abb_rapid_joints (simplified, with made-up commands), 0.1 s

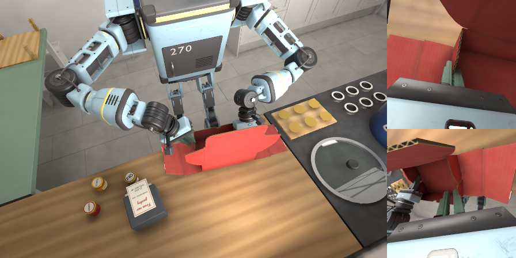R joints 104 44 -94 105 99 -61 59, 477 -114 971, 2 45 -89, -3 -89 -45, 10. L joints 74 36 -81 112 26 -79 75, 509 129 864, 58 -3 -82, -4 -100 1, 2. Torso joints 469. Base. Camera 866 -161 1629, -55 9 -83, 25 97 -6
T_ROB_R: MoveAbsJ [104.2,43.8,-93.8,104.7,98.9,-60.8,58.8], v10, fine, tool0;
T_ROB_R: g_MoveTo 10.1;
T_ROB_L: MoveAbsJ [73.8,35.9,-80.6,112.2,26.4,-79.0,75.2], v10, fine, tool0;
T_ROB_L: g_MoveTo 2.4;
Set_torso [469.3];
Set_base [0.0,0.0,0.0];

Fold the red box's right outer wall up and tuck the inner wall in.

T_ROB_R: MoveAbsJ [108.3,46.4,-99.9,117.7,84.4,-61.7,73.4], v600, fine, tool0;
T_ROB_L: MoveAbsJ [73.5,36.0,-80.7,111.9,26.0,-78.4,75.3], v30, fine, tool0;
T_ROB_L: g_MoveTo 0.0;
Set_base [0.0,-0.2,0.0];
